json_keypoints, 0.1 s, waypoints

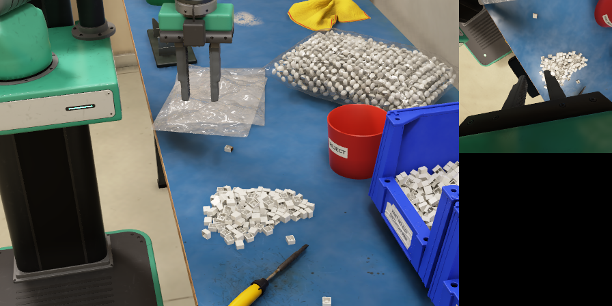R 331 311 201, 0 -1 -100, 28 96 -1, 36. Camera 1423 151 788, -83 16 -54, 20 98 -3
{"arm": {"points": [331.0, 311.4, 321.3, 323.4, 283.6, 201.5, 339.0, 337.5, 201.2]}}

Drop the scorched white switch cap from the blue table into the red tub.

{"arm": {"points": [272.8, 340.4, 274.0, 261.7, 314.8, 154.0, 283.3, 366.5, 154.0]}}
